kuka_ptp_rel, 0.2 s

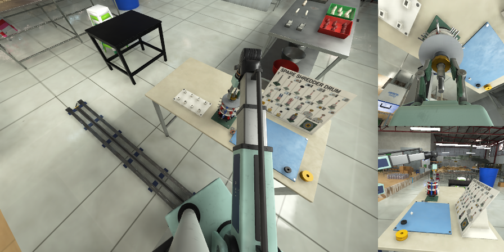R joints -51 103 122 122 0 -104 169, 481 525 228, -2 -3 -100, 88 -48 0, 41. Torso joints 668. Base. Camera -10 226 783, 26 42 -87, 85 -53 0

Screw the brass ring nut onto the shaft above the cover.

PTP_REL {A1 -0.02, A2 -0.08, A3 -0.1, A4 -0.1, A5 -0.06, A6 0.09, A7 -2.39}
GRIP(52.5)
